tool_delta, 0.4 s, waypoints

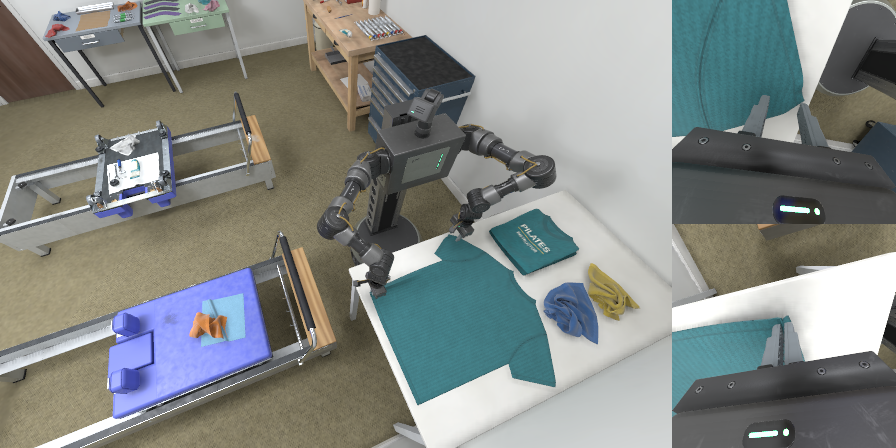R 146 1238 435, 0 100 0, -36 0 93, 4. L 579 1232 723, 0 100 1, -37 -1 93, 40. Base. Camera 2081, -2 84 54, 100 2 0

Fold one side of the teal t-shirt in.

R500500500500500500502 L503492516500500500500 B500500500
